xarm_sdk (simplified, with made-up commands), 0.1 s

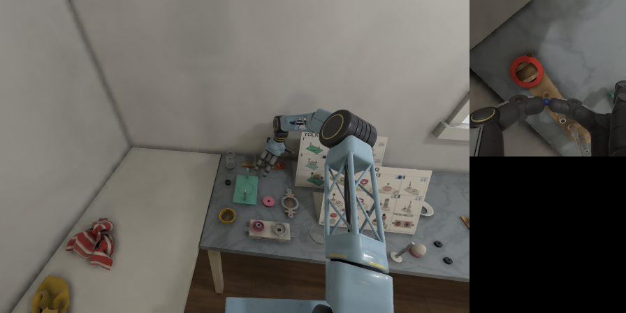R 920 15 857, 0 9 -100, -75 66 6, 4, tips 0 -16 158, 30 111 168, 0 11 160, -30 108 170. Base. Camera 23 206 1736, 73 2 -68, 3 -100 0
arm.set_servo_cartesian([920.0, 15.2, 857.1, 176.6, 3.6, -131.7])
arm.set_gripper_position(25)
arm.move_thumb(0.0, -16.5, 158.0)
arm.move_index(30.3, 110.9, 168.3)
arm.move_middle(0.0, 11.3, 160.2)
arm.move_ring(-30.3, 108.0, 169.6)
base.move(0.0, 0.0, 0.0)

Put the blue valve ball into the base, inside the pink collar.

arm.set_servo_cartesian([920.1, 15.2, 872.9, 176.5, 3.5, -131.7])
arm.set_gripper_position(2)
arm.move_thumb(0.0, -13.0, 156.1)
arm.move_index(30.3, 111.2, 168.4)
arm.move_middle(0.0, 6.1, 156.9)
arm.move_ring(-30.3, 102.0, 172.6)
